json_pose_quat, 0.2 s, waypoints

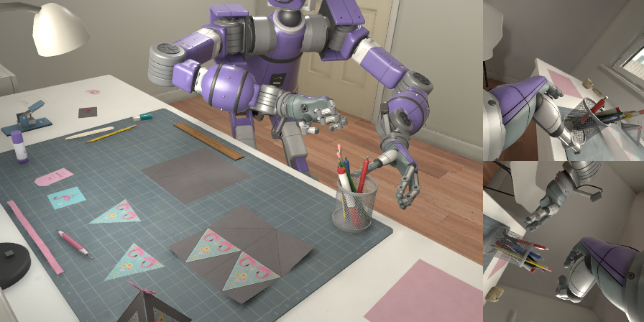R 683 -95 182, 97 -23 1, 22 96 19, 10, tips 17 29 107, 18 65 108, 6 43 74, -10 41 66. L 742 23 67, 40 -85 -34, -90 -43 1, 96, tips 15 12 123, 21 -102 125, 4 -106 126, -13 -107 121. Camera 1453 -457 559, -85 20 -48, 22 98 1
{"right": {"position": [0.683, -0.095, 0.182], "rotation": [0.711, 0.148, 0.688, -0.011], "gripper": 0.010, "thumb": [0.017, 0.029, 0.107], "index": [0.018, 0.065, 0.108], "middle": [0.006, 0.043, 0.074], "ring": [-0.010, 0.041, 0.066]}, "left": {"position": [0.742, 0.023, 0.067], "rotation": [0.309, 0.692, -0.437, 0.484], "gripper": 0.096, "thumb": [0.015, 0.012, 0.123], "index": [0.021, -0.102, 0.125], "middle": [0.004, -0.106, 0.126], "ring": [-0.013, -0.107, 0.121]}}

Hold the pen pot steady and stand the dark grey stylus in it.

{"right": {"position": [0.701, -0.091, 0.178], "rotation": [0.720, 0.217, 0.659, 0.006], "gripper": 0.013, "thumb": [0.017, 0.027, 0.107], "index": [0.017, 0.067, 0.108], "middle": [0.006, 0.044, 0.073], "ring": [-0.010, 0.041, 0.065]}, "left": {"position": [0.742, 0.022, 0.066], "rotation": [0.309, 0.691, -0.439, 0.484], "thumb": [0.015, 0.011, 0.124], "index": [0.021, -0.105, 0.125], "middle": [0.004, -0.106, 0.125]}}
